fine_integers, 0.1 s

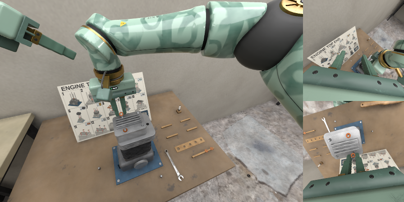R 439 103 295, 0 0 -100, -35 94 0, 13. L 493 234 466, 58 -39 -71, -56 -83 0, 51. Base. Head 0 41. Camera 182 0 566, 75 0 -66, 0 -100 0
43937,10305,29534,-5567,30879,-53,1283,49310,23362,46570,25974,-7954,10680,5052,0,0,0,12,7219

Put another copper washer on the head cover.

44010,10315,29174,-5559,30874,-53,0,49309,23357,46569,25974,-7954,10680,5052,-4,8,2,9,7219
